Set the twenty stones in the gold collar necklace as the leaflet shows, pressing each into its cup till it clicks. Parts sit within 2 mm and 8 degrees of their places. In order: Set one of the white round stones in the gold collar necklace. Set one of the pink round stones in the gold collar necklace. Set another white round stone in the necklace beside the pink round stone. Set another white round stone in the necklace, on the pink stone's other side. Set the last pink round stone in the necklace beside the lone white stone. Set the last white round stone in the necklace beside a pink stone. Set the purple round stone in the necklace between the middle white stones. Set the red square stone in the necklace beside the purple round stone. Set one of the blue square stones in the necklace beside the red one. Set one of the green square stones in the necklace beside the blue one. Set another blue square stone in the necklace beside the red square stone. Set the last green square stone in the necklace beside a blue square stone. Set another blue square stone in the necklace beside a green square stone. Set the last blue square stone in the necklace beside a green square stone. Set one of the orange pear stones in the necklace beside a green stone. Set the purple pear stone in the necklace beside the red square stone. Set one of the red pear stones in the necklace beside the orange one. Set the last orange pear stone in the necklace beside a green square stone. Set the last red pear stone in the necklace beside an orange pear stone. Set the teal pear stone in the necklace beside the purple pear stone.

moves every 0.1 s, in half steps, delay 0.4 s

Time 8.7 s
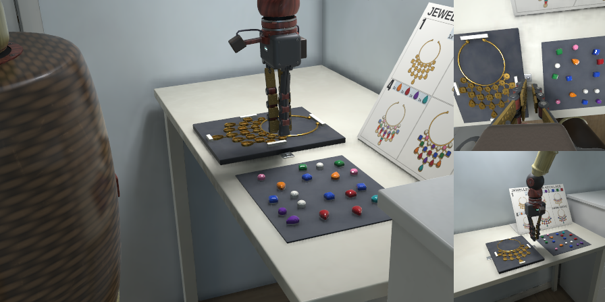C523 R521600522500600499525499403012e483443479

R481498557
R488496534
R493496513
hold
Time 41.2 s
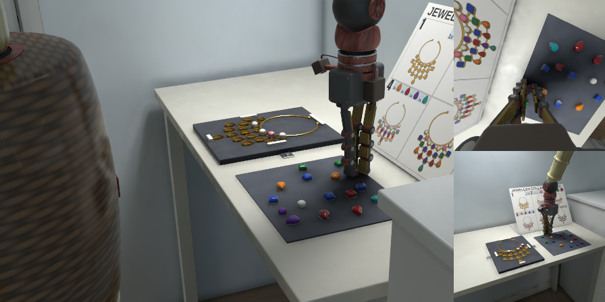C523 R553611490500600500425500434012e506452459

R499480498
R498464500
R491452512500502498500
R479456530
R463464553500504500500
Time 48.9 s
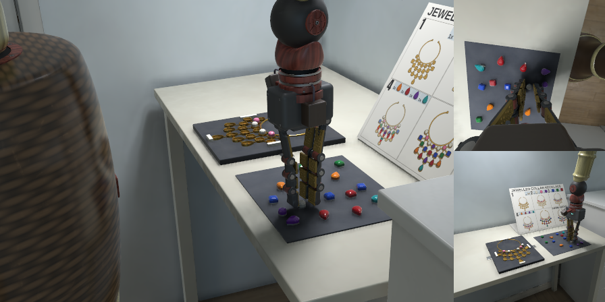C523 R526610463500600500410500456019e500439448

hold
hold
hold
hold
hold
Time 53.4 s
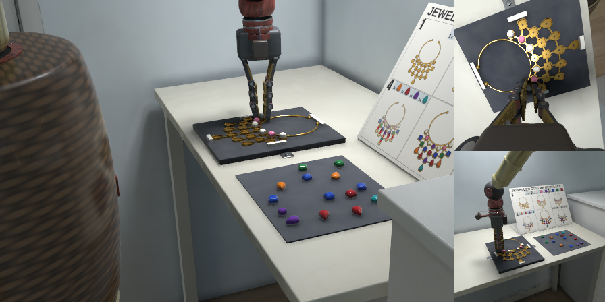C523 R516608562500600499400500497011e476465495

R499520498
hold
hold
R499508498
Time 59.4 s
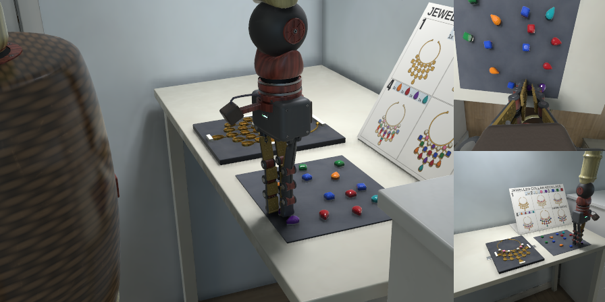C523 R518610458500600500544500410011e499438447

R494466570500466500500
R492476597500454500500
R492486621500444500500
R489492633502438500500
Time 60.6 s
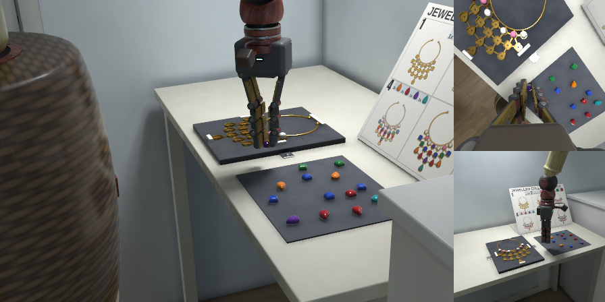C523 R515600510500600499596500473011e482438474

R496496569504466499500
R497496540502478499500
R498496518
R499496504502498500500
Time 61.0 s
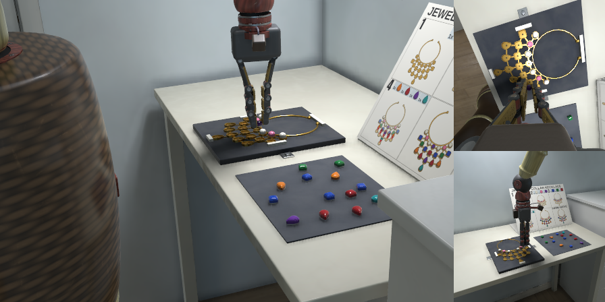C523 R513600539500600499598501519011e477446486

hold
hold
R499514496500500500500
R501528496
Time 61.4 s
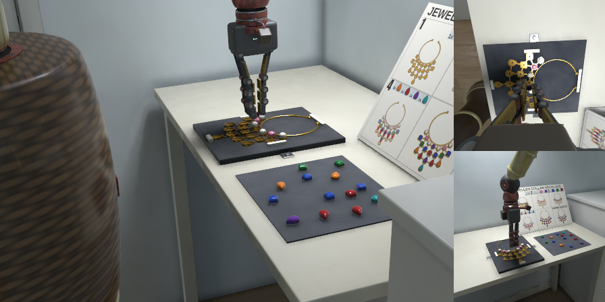C523 R512600545500600500596500529011e476449488

R499532496
R500520498
R499510496
R499506496
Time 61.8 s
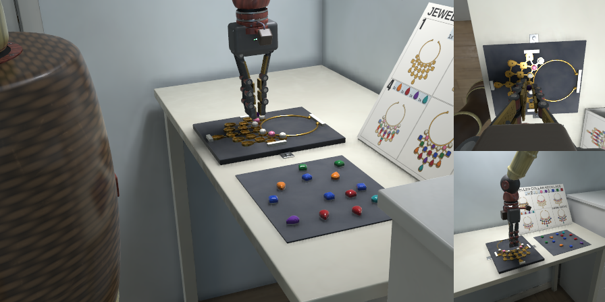C523 R512602545500600500596500529011e477451489

R499504498
R499504498
hold
hold
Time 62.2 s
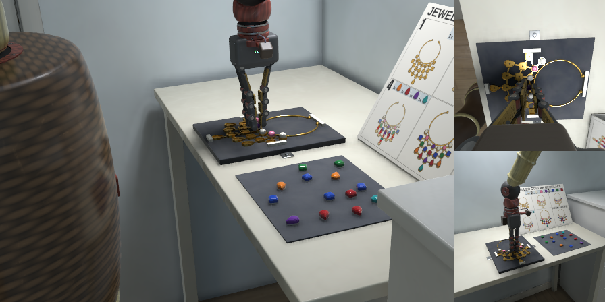C523 R513607545500600500596500529011e477454489

R499510498
R499516498
R499518498
hold
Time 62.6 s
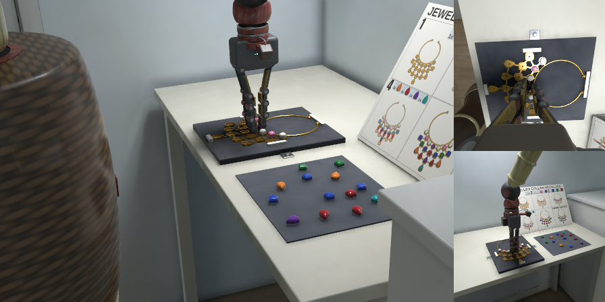C523 R512608545500600500596500529011e477455489

hold
R499508496
R499500496500498500510
R499498496500500500504
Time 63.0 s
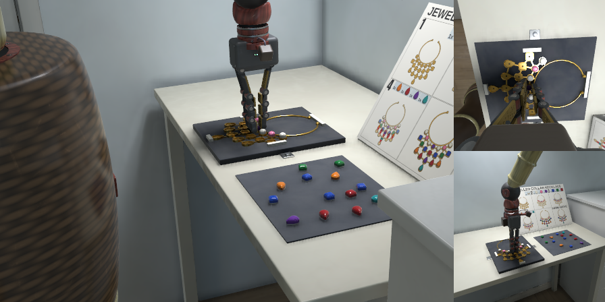C523 R512608545500600500596500529011e477456490

hold
hold
R499492498
R499480498
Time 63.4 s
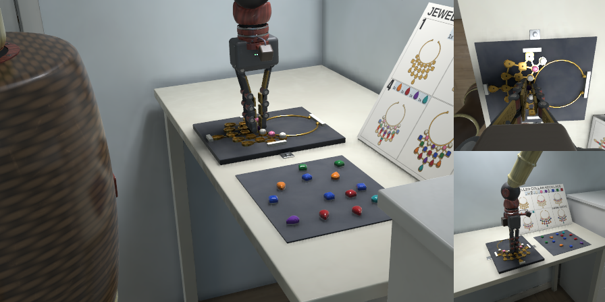C523 R512608545500600499596501529011e477455490

R499468494500500500507
R507464479500504500500
R515468460500508500500
R530474435500516500500
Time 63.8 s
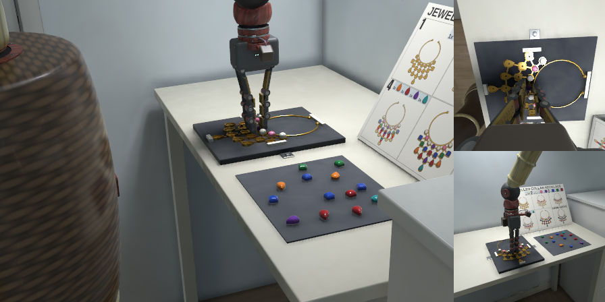C523 R512608545500600500596500529015e477454489

R541480413500522500500
R550488392500526500500
R554494383500530500500
R557496380500532500500
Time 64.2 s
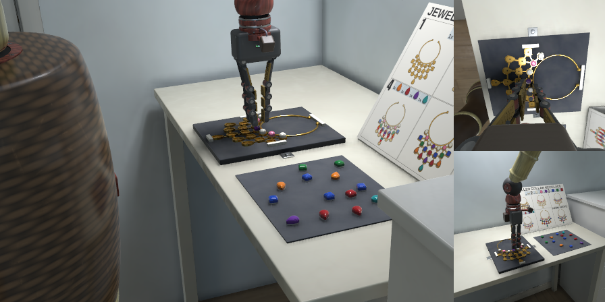C523 R515602540500600500597500525017e479447485

R557498378500530500500
R557496378498530500500
R555500377498530500500
R557502380498532500500
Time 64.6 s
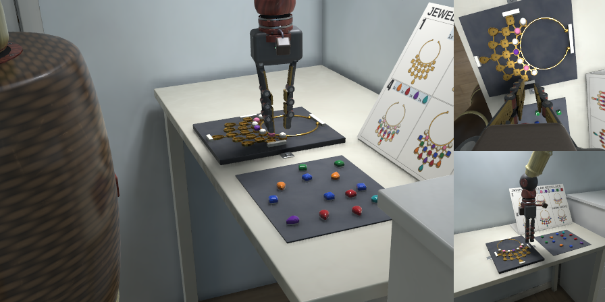C523 R525600518500600501600500505022e488442473

R554506381498530500500
R548510392498528500500
R542512409498522500500
R530512435499516498500
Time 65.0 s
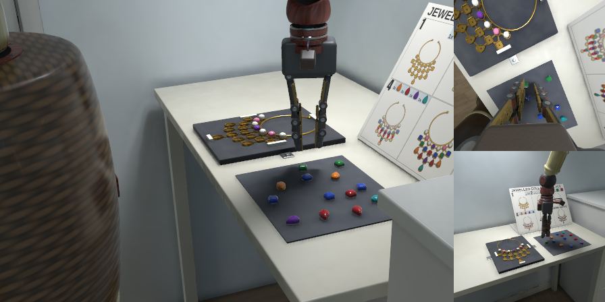C523 R537600494500600501599501484022e497439459

R520508459499510498500
R506504481
hold
R499498498
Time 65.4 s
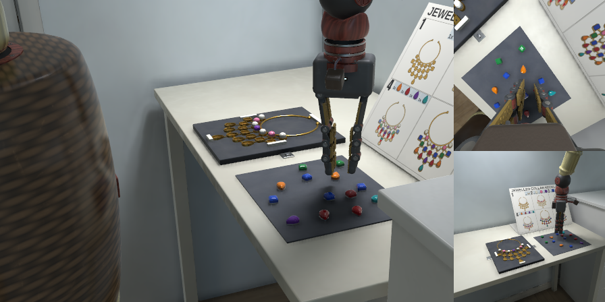C523 R547603473499600500594501466022e504440448

hold
R499498498
R498506500500498500500
R496518501500496500500
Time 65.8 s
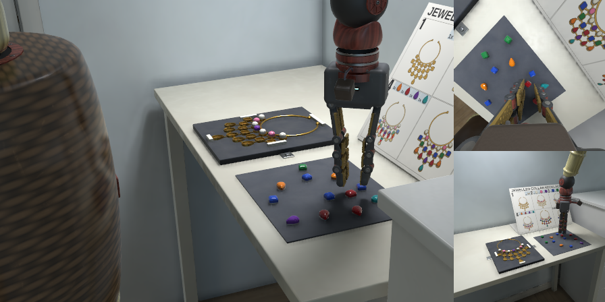C523 R548604470500600500593500463022e505441447

R496524499
R498520500
R500512498
R499506498
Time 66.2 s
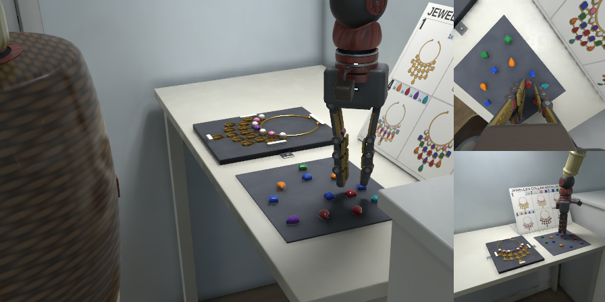C523 R548606470500600500593500464022e506443447

hold
R499498498
R499498498500500500478
hold
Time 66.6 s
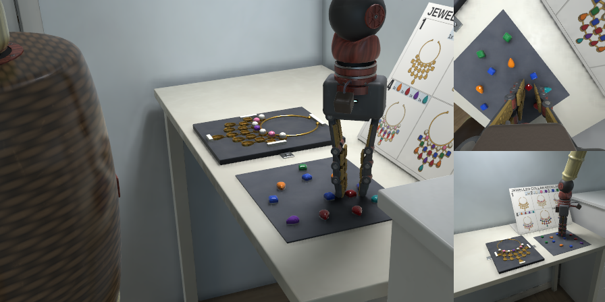C523 R548610470500600500594500465022e507446448

hold
R500496498
hold
hold
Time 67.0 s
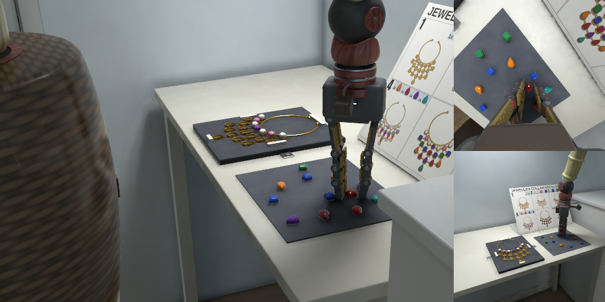C523 R548611470500600500594500465022e507446448

hold
hold
hold
hold
hold
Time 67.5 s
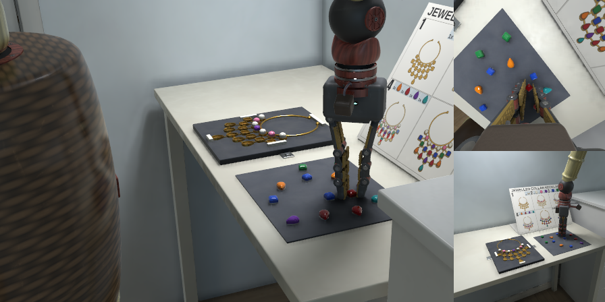C523 R548610470500600500594500465015e507446448

hold
R499480498
R496464501
R491450514
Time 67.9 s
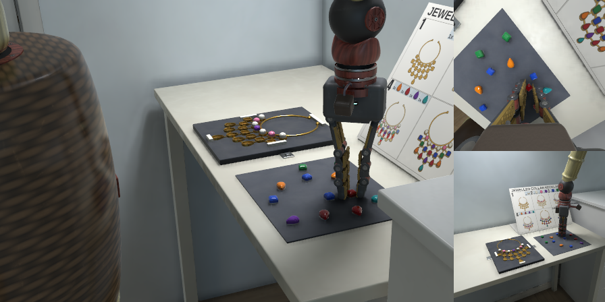C523 R548610470500600500594500465014e507446448

R478452532
R464458559500502500500
R450470581500504500500
R440482599500506502500
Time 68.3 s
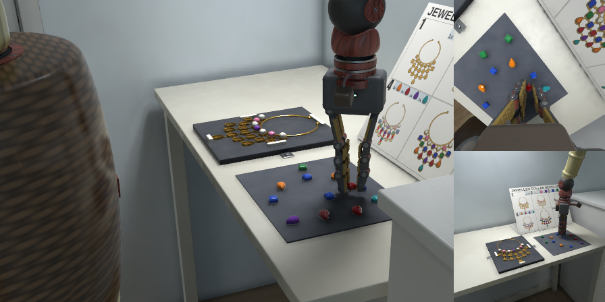C523 R547605471500600500594500465014e504441448

R435490610501506502500
R434494614502506500500
R432496614502506500500
R432496614504508501500
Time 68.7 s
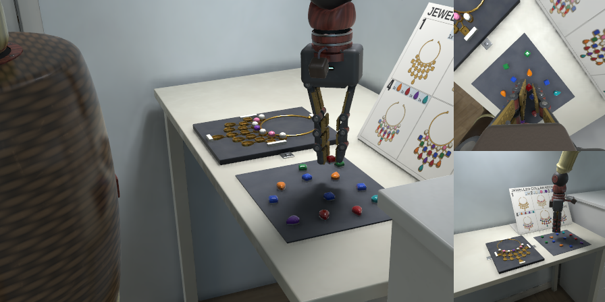C523 R538599487500600499593499463014e496437457

R430498613
R432496614502506500500
R433496610501506502500
R442496599501506502500
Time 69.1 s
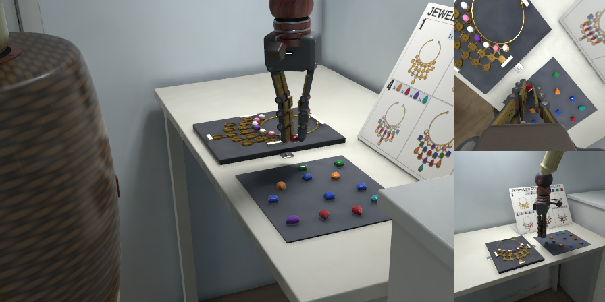C523 R523599514500600499590499457014e486439471

R450498583502504500500
R464496559502504500500
R477496536
R491494514
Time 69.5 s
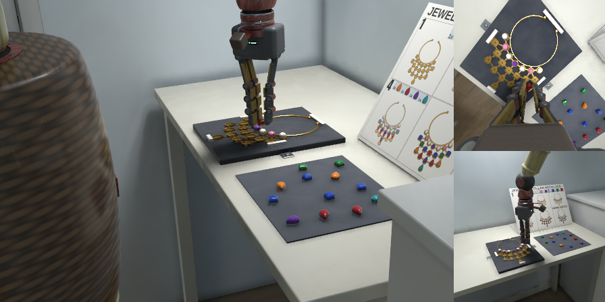C523 R511599533500600499589499454014e477443483

R498496501502500500500
hold
hold
R499518498
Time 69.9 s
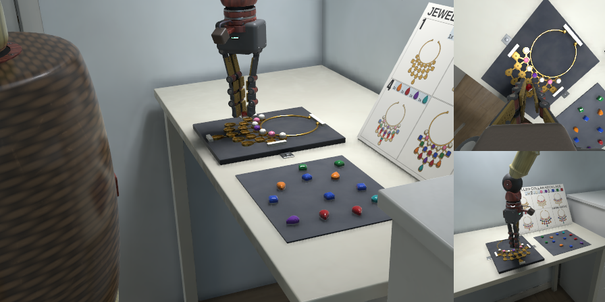C523 R506599543500600499588500453014e473445487

R499540498
R499542498
R500526498
R500510498
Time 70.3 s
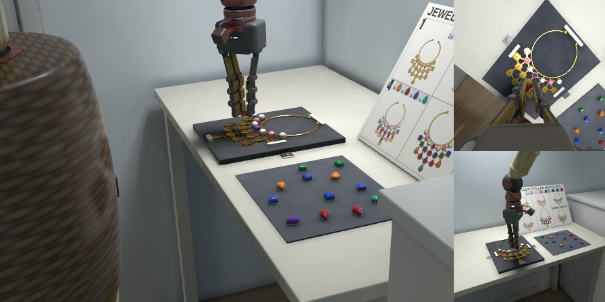C523 R506600543500600500588500453014e473446487

R497506495
R499502498
R499502498
hold
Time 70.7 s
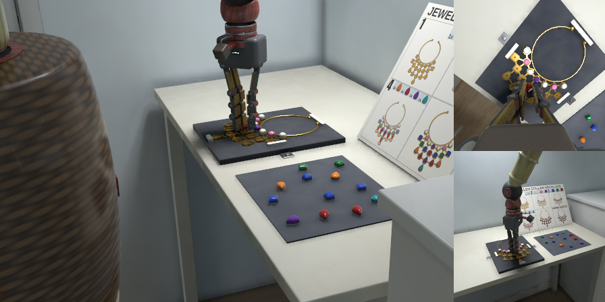C523 R506607543500600499588500453014e474452489

hold
R499510498
R499516498
R499516498
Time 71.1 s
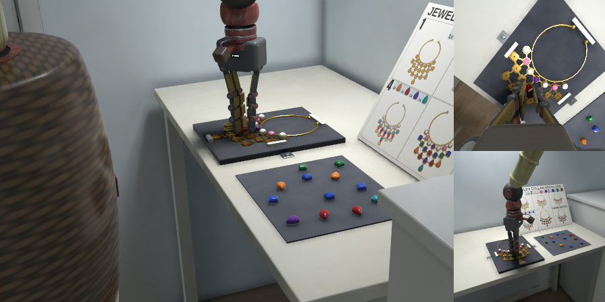C523 R506608543500600500588500453014e474452489

R499516498
hold
hold
R499506498
R499500498502500500510
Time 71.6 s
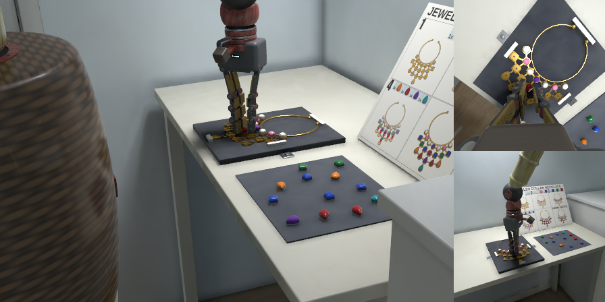C523 R506608543500600499588500453014e474453490

R499498498502500500508
hold
hold
hold
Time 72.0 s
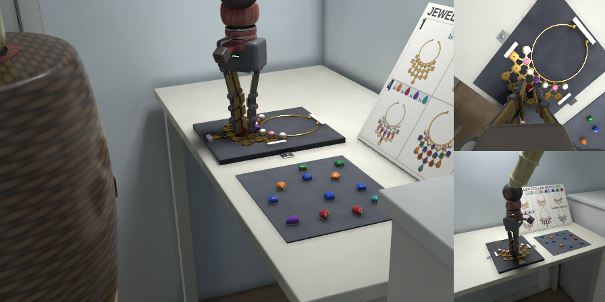C523 R506608543499600499588500453014e474453490

hold
R499494496
R497482495
R499468494
